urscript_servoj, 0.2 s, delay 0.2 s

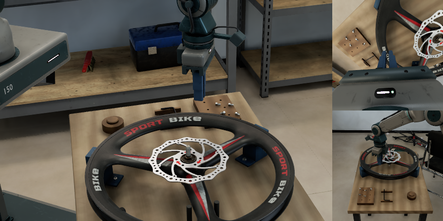R joints 0 47 -1 76 1 57 -10, 677 -8 151, 0 0 -100, 15 -99 0, 7. Torso joints 554. Camera 1099 -1018 745, -39 77 -50, 90 42 -5
servoj([0.0081, 0.8227, -0.0106, 1.3297, 0.0127, 0.9905, -0.1692])
rq_move(239)
set_torso([0.554])

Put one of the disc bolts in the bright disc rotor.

servoj([0.1580, 0.9541, -0.0428, 1.0454, 0.0363, 1.1405, -0.2099])
rq_move(255)
